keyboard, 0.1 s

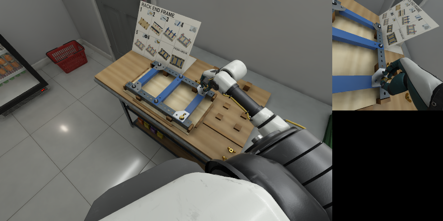R 207 608 529, 1 100 0, -37 0 93, 16, tips 21 33 123, 24 64 125, 6 62 124, -9 40 65, -21 39 59. Base. Head -26 57. Camera 709, 0 84 54, 100 0 0

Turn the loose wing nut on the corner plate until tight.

> d1 r5 q1 x3 thumb -1 0 1
